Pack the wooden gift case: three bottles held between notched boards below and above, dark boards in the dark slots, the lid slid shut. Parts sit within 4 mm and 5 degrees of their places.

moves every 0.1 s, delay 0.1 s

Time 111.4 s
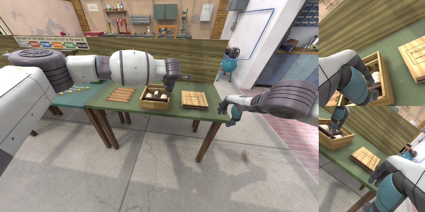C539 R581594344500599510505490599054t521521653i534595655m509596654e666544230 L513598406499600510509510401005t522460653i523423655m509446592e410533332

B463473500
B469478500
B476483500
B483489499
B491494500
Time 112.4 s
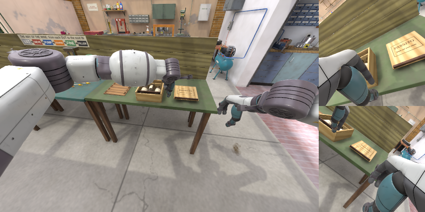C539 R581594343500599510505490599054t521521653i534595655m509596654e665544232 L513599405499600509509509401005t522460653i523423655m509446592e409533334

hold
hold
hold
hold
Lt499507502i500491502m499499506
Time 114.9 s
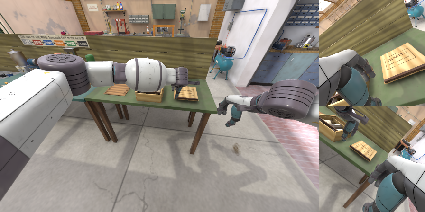C539 R581594344501599510505490599054t521521653i534595655m509596654e665544233 L531604417501596527502527404050t521479653i533409655m509408655e424539338

L525508516508504500500t500490500i500505500m500505500e521510503
L524509515508503499500t500490500i500505500m500505500e523508503
L524509514508503499500t500499499m500503499
L523509514508504500500t501494498i500507499m500507498
L521510514508504500500t500498500i500501500m500501500
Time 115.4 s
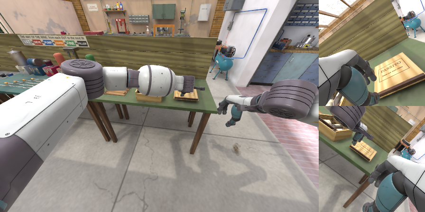C539 R581594344501599510505490599054t521521653i534595655m509596654e665544233 L543609425503592539496539408029t521468653i533419655m509418654e436544339

L520510513507503499500t500497500i500501499
L517510511506502499500t500492499i500503499m500503499e517510500
L514509509505502500500t500500501i500498500m500499500e516507500
L511509507504502500500t500498500i500499500m500501500
L509509506504502499500t499504501i500497501m500497501
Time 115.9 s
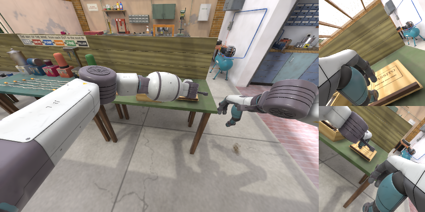C539 R581594343501599510505490599054t521521653i534595655m509596654e665544233 L553613432505587548491549413021t522463653i533421654m509420654e445549339

L505508504
L503506502
L502504501501500500500t500501500
L501504500
hold
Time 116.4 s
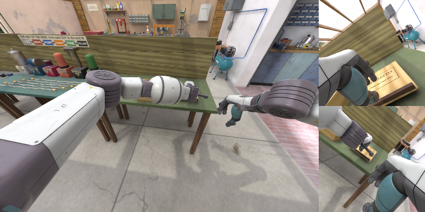C539 R581594343500599510505490599054t521521653i534595655m509596654e665544233 L555617434506586551490551415026t521465653i533419655m509418654e447552339

hold
hold
L500503500
L500507500
L500513500
L500517501e504507499
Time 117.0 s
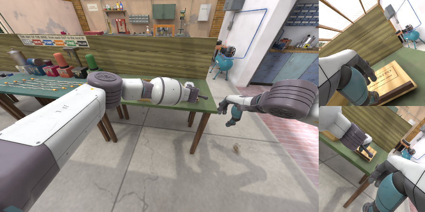C539 R581594343500599510505490599054t521521653i534595655m509596654e665544233 L555619434506586551491551415026t521465653i533419655m509418654e448555339

L500520501e506508499
L500520501
L500519500
L501515499
L501509500
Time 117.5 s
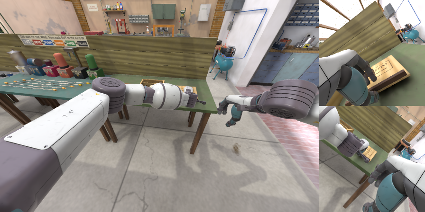C539 R581594343500599510505490599054t521521653i534595655m509596654e665544233 L555629434506586551491551415026t521465653i533419655m509418654e450560338

L500505500
hold
hold
L500501500m501501500
hold
L500502500
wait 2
Lt500497500i500504500m499500500
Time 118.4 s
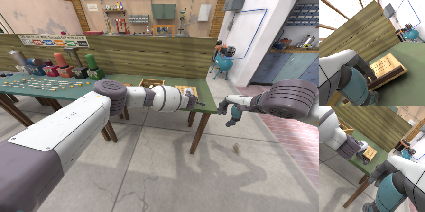C539 R581594344500599510505490599054t521521653i534595655m509596654e665544233 L555631434506586551491552415026t521465653i533419655m510418654e450561338

Lt500496500i500505500
Lt500496500i500502500
Lt500496500i500500499
hold
Lt500498499i500504499m500502499
Lt500496498i500505499m500503499
hold
Lt500496499
hold
L501501500
L501499500
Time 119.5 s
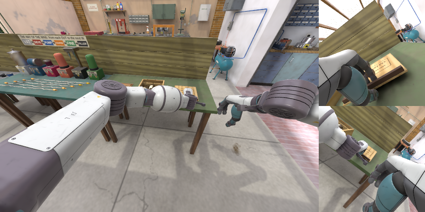C539 R581594344500599510505490599054t521521653i534595655m509596654e665544233 L555631434506585552491552415020t521460652i534421654m509419654e450561338

L500496500
L500492501e499491501
L500488501
L500487500t500497499i499502500m500501500
L500488500
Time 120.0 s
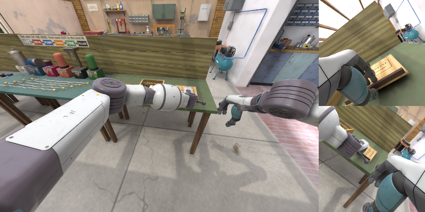C539 R581594344500599510505490599054t521521653i534595655m509596654e665544233 L555628434506586551491552415014t522457652i534425654m509420653e449558338

L500491500t500497500i500502500m500501500
L500495500t501497500i500502500m500502500
Lt501496499i500502499m500502499
Lt500505502i501499501m500499501
L500500500t499502502i501501501m500502501
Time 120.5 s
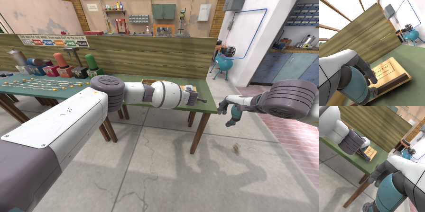C539 R581594344500599510505490599054t521521653i534595655m509596654e665544233 L555624434506586551491551415010t522455652i534427654m509422654e449557338

hold
Lt500497500i500504500m500504500
Lt500495500i500505500m500504500
Lm500504500
Lt500496500i500505500m500504500
Lt500501500i499500500m500502500
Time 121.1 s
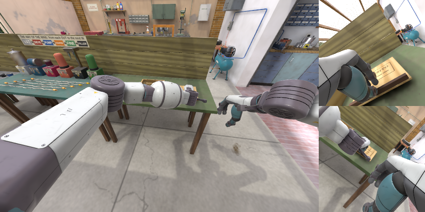C539 R581594344500599510505490599054t521521653i534595655m509596654e665544233 L555624434506586551491551415001t522451653i534433655m509428654e449557338

Lt500507500i500493500m500497500
Lt500511500i500487501m500493500
Lt500511500i500489500m500492500
hold
hold
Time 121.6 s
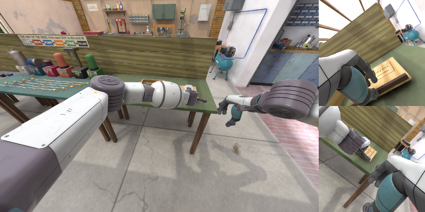C539 R581594344500599510505490599054t521521653i534595655m509596654e665544233 L555624434506586551491551415019t522462653i534422655m509422654e449557338

Li500499500
L500501501
L501502501
L501504502
L501507502
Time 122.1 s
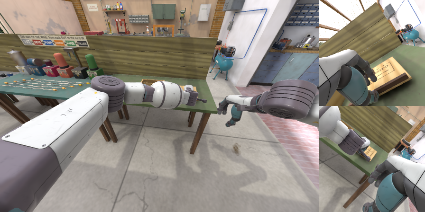C539 R581594344500599510505490599054t521521653i534595655m509596654e665544233 L556625434506586551491551415023t522464653i534421654m509421654e449557338

L501510502
L501512502
L501511501
L500510500
L500507500
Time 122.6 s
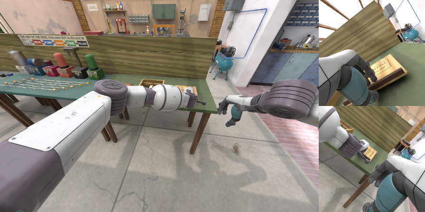C539 R581594343500599510505490599054t521521653i534595655m509596654e665544233 L556631435506586551490551415023t522464653i534421654m509421654e451561337

L499504500
hold
L499503501
Lm501501500
Lm501501501
L500503501m500499501
L500502501t500496500i500504500e503497501
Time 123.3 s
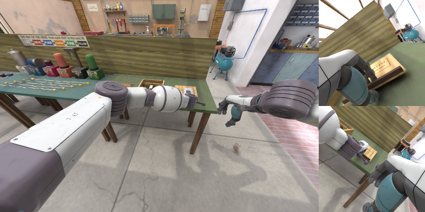C539 R581594344500599510505490599054t521521653i534595655m509596654e665544233 L556631435506585552491552415023t522464653i534421654m509420654e451562338

L500501501t500495500i500505500m500499500
Li500505500
Lt500499500i500501500m500501500
Lt500495498i499503499m500503499
hold
hold
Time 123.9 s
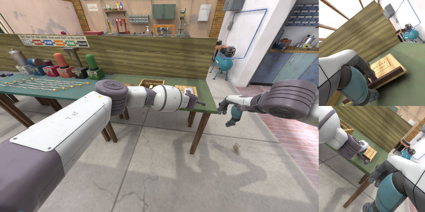C539 R581594344500599510505490599054t521521653i534595655m509596654e665544233 L556631435506586552491552415018t521460653i533423655m509421654e451561338

hold
L499501501
L499500501
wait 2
L500500500
Li500503499
hold
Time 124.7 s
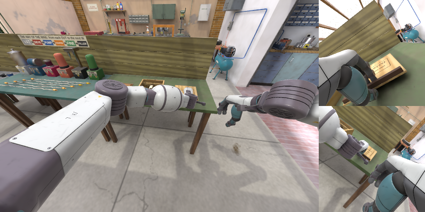C539 R581594344500599510505490599054t521521653i534595655m509596654e665544233 L556631435506586551491552415014t522458652i533424654m509422654e451561338

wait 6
Lt500499500
Lt500502501i500499500m500499501
Lt500506501i500496500m500498501
Lt500507501i500495500m500498501
L500500500m500498500
hold
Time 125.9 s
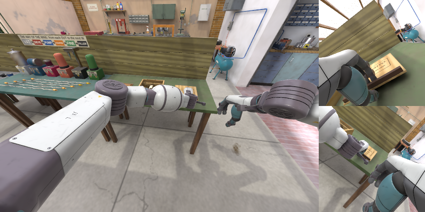C539 R581594343500599510505490599054t521521653i534595655m509596654e665544233 L556631435506586551491551415024t521464653i533420654m509419654e451561338

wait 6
L500499500
hold
hold
hold
Lt500496500i500503500m500503500
Lt500494500i500504500m500505500
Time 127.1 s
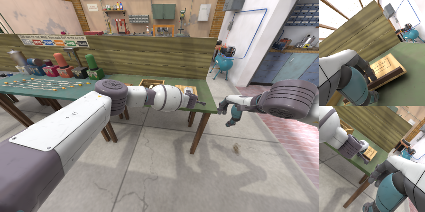C539 R581594344500599510505490599054t521521653i534595655m509596654e665544233 L556630435506586551491551415025t521465653i533419654m509419654e451561338

Li500504500m500505500
Lt500495500i500504500m500505500
Lt500496500i500504500m499500500
Lt500496500i500504500
Lt500499500i500501500m500502499
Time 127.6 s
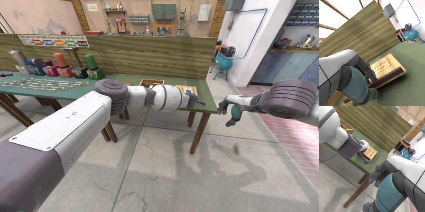C539 R581594344500599510505490599054t521521653i534595655m509596654e665544233 L556630435506586551491551415013t521458654i534425655m509423655e451561338

Lt501492497i499504498m500507497
Lt502483494i499508497m500511496
Lt502478492i498511496m499513495
hold
hold
Li499509497
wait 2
L500499500
L500497500
L500493500
L500489500
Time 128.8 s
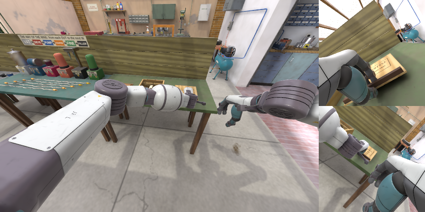C539 R581594343500599510505490599054t521521653i534595655m509596654e665544233 L556630435506586551490551415009t521456653i533427654m509425654e451560338

L500487500
L500487499
L500488499
L500491500e499492501
hold
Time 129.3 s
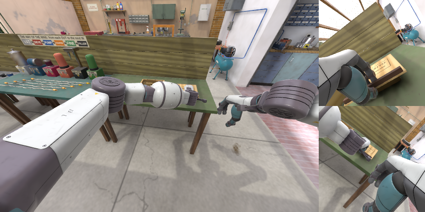C539 R581594343500599510505490599054t521521653i534595655m509596654e665544233 L556624435506586551491551415009t521456653i534427654m509425654e449557338

L501498500
hold
L500499500501500500500
hold
hold
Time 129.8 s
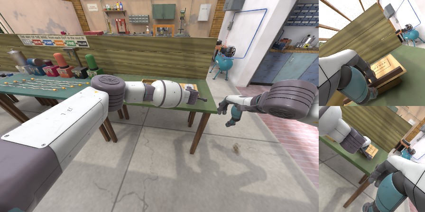C539 R581594344500599510505490599054t521521653i534595655m509596654e665544233 L556623435506586551490551415009t521456653i534427654m509425654e450556338

L498497498
L495494496
L491490492
L487487489501499500500
L482482486
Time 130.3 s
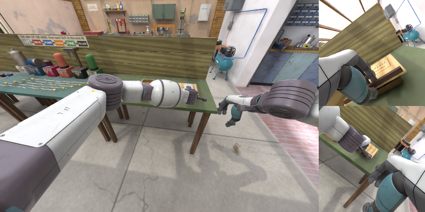C539 R581594344500599510505490599054t521521653i534595655m509596654e665544233 L553620432506586551491552415009t521456653i534427654m509425654e444554339

L479479483500498500500e473483501
L476479479e470482500
L474481475500498500500e470485499
L471485473e466488497
L470490470500498501500e467491496
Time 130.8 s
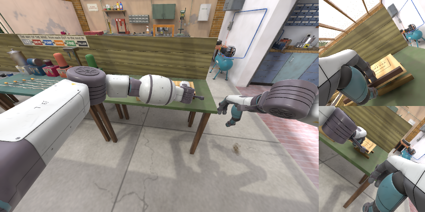C539 R581594344500599510505490599054t521521653i534595655m509596654e665544233 L541610422505585552493552415009t521456653i534427654m509425654e428546338

L469495467500497501500e468494495
L469498465e469496494
L468501463500498501500e469498493
L467501463500497501500e469499492
L467502462500497500500e470501491
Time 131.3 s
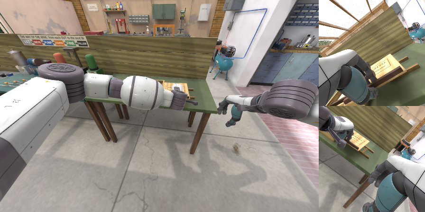C539 R581594343500599510505490599054t521521653i534595655m509596654e665544232 L524608403502585552496552415009t521456653i534427654m509425654e411544335

L468501463500497500500e470501490
L468502463500497501500e471501490
L467501463500497501500e474499490
L467502462500497501500e473501489
L467501463500497501500i498510496m500511495e473501488
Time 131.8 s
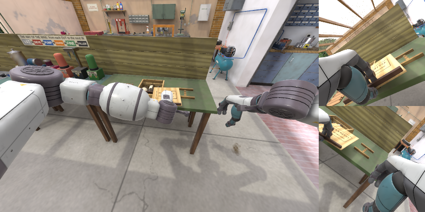C539 R581594343500599510505490599054t521521653i534595655m509596654e665544232 L507608384500585553500553415009t521456653i534427654m509425654e395545329

L468501464500497501500e474501488
L468502466e475503486
L469503471500498501500e475502486
L470504478500498501500e476501486
L471506486e477501485
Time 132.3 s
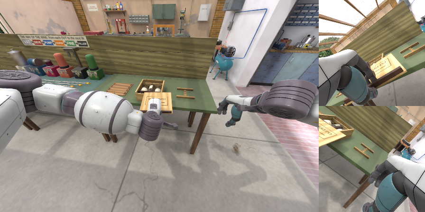C539 R581594344500599510505490599054t521521653i534595655m509596654e665544233 L490609367497585553503553415009t521456653i533427654m510425654e381546322

L472506494500499500500
L475506500
L479506503
L483505505
L487504505e491498492
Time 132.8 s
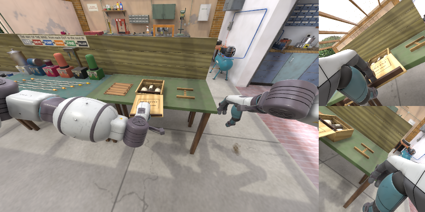C539 R581594344500599510505490599054t521521653i534595655m509596654e665544233 L477612365497585553504553415009t521456653i533427654m510425654e369547313

L491503504
L496501503
L498501502
L499500502
L499500501
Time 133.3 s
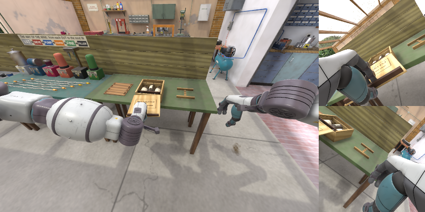C539 R581594343500599510505490599054t521521653i534595655m509596654e665544233 L474613367497585553504553415009t521456653i533427654m510425654e367546312

hold
hold
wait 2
L500500502501499501500
L500500504
L500501505
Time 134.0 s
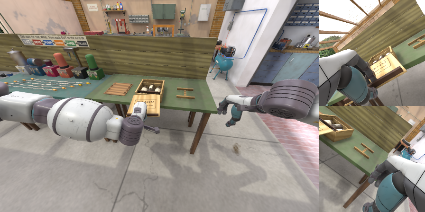C539 R581594343500599510505490599054t521521653i534595655m509596654e665544233 L474613368495585553504553415009t521456653i533427654m510425654e368546312

L499501505501499500500
L499501505
L500500506501499501500
L500500506
L500500506
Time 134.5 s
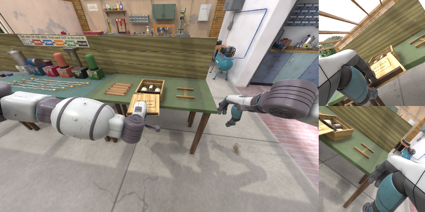C539 R581594343500599510505490599054t521521653i534595655m509596654e665544233 L473614371494584553505554416009t521456653i533427654m510425654e369547313

L500501505
L501501505e502498502
L501503504500500500500e504497503
L501504502
L502505501
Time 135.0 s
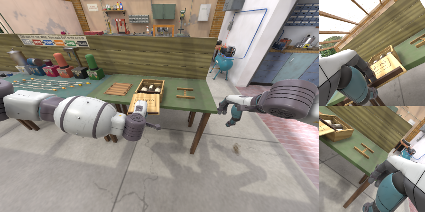C539 R581594343500599510505490599054t521521653i534595655m509596654e665544233 L474616373494585553505553415009t521456653i533427654m510425654e370546314

L503504501500501500500
L504502502
L505500503500501500500
L505500504500502499500
L503501504499503499500
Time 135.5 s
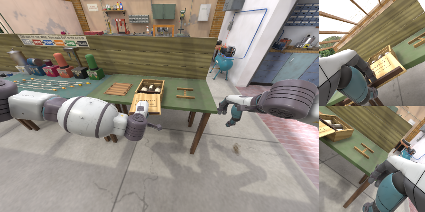C539 R581594343500599510505490599054t521521653i534595655m509596654e665544233 L476617374495585553504553415009t522456653i533427654m510425654e371547315

L501501505499503499500
L499500506500503499500
L498500505500503499500
L497500504500503499500
L496500504500502499500
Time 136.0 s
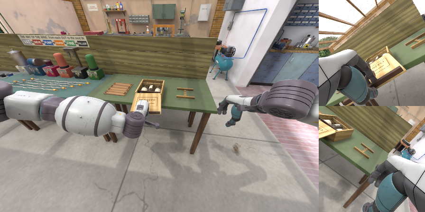C539 R581594343500599510505490599054t521521653i534595655m509596654e665544233 L476617377499585552500552415009t522456653i533427654m510426654e368547312

L496500505500502499500
L496500505500502499500
L496500504500502499500
L496499504500502499500
L496499504e497495497
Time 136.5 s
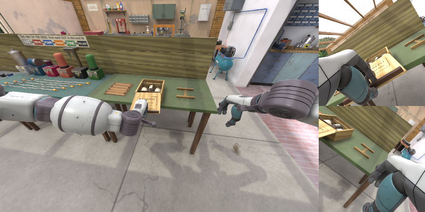C539 R581594343500599510505490599054t521521653i534595655m509596654e665544233 L474617379502585552498552415009t522456653i533427654m510426654e365546310

L495499505500502500500
L496499505
L495499504501501500500
L496499504501501500500
L496499504
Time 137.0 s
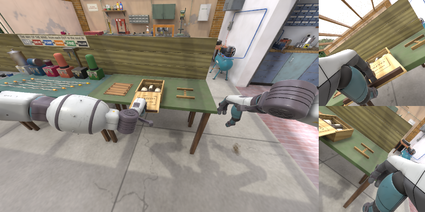C539 R581594344500599510505490599054t521521653i534595655m509596654e665544233 L471617382502585553496553415009t522456653i533427654m510426654e363545308

L497498504500501500500
L497498503
L498499502
L499499501501500500500
hold
